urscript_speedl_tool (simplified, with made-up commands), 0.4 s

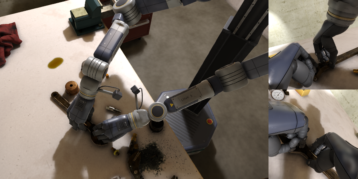R -124 758 294, -1 100 -1, -49 -1 -87, 20, tips 16 27 124, 23 63 126, 4 60 125, -12 57 122, -28 57 109. L -82 744 268, -68 73 7, 63 54 56, 0, tips 21 -44 80, 17 -48 125, 6 -44 75, -10 -40 66, -23 -39 59. Camera 773, 7 86 51, 100 -8 0

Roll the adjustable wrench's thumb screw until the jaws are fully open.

right: speedl(in_tool([0.003, 0.001, -0.002, 0.00, 0.00, 0.00]), a=5)
right: rq_move(243)
right: set_thumb([0.000, 0.000, 0.000])
right: set_index([0.000, 0.000, 0.000])
right: set_middle([0.000, 0.000, 0.000])
right: set_ring([0.000, 0.000, 0.000])
right: set_little([0.000, 0.000, 0.000])
left: speedl(in_tool([-0.057, 0.028, -0.038, 0.00, 0.00, 0.00]), a=5)
left: rq_move(255)
left: set_thumb([0.000, 0.000, 0.000])
left: set_index([0.001, 0.002, -0.001])
left: set_middle([0.000, 0.000, 0.000])
left: set_ring([0.000, 0.000, 0.000])
left: set_little([0.000, 0.000, 0.000])
